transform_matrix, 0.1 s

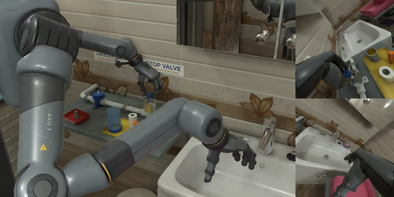R 390 -425 216, 0 1 -100, 100 0 0, 96, tips 17 -13 122, 29 106 123, 6 107 125, -18 107 121. L 570 186 127, 0 1 -100, -60 80 1, 24, tips 17 -27 124, 25 -67 125, 6 -67 124, -14 -43 56. Base. Camera -157 -917 819, 48 74 -48, 82 -56 -5
right matrix: -0.001 1.000 0.004 0.390 1.000 0.000 0.009 -0.425 0.009 0.004 -1.000 0.216; gripper: 0.096; thumb: 0.017 -0.013 0.122; index: 0.029 0.106 0.123; middle: 0.006 0.107 0.125; ring: -0.018 0.107 0.121
left matrix: -0.802 -0.597 0.001 0.570 -0.597 0.802 0.013 0.186 -0.008 0.010 -1.000 0.127; gripper: 0.024; thumb: 0.017 -0.027 0.124; index: 0.025 -0.067 0.125; middle: 0.006 -0.067 0.124; ring: -0.014 -0.043 0.056
base: 0.000 0.000 0.000

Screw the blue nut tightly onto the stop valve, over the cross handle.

right matrix: 0.000 1.000 0.004 0.389 1.000 0.000 0.008 -0.425 0.008 0.004 -1.000 0.216
left matrix: -0.535 -0.845 0.006 0.568 -0.845 0.535 0.007 0.183 -0.009 -0.002 -1.000 0.127; gripper: 0.033; thumb: 0.017 -0.021 0.124; index: 0.026 -0.072 0.125; middle: 0.006 -0.071 0.125; ring: -0.014 -0.042 0.061
